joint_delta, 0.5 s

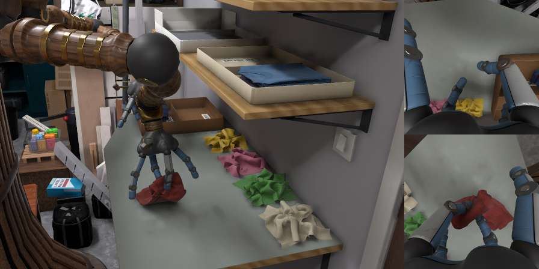R joints 39 93 -124 128 62 -82 -16, 507 -229 904, 13 -32 -94, -35 87 -35, 7, tips 0 -11 180, 116 0 177, -1 15 179, -116 0 177. L joints 68 77 -107 133 69 -87 22, 479 261 944, 0 -1 -100, -71 71 0, 44, tips 0 31 179, 145 0 159, 0 -32 179, -146 0 157. Torso joints 401. Camera 379 -1275 1552, 21 89 -41, 98 -22 3

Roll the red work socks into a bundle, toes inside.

R461502492504491460522493t500531478i501500500m502459468r500500500 L501500500500500500500500i502500498m500500500r499500500
